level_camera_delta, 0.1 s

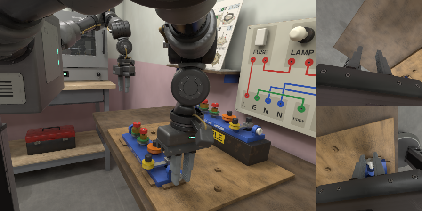R 64 263 377, 0 100 0, -89 0 -45, 18. L -166 181 968, 0 100 0, 83 0 -56, 33. Camera 316, 1 26 97, 100 -5 0

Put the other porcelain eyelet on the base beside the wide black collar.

R497500505500500500482 L500500500500500500500
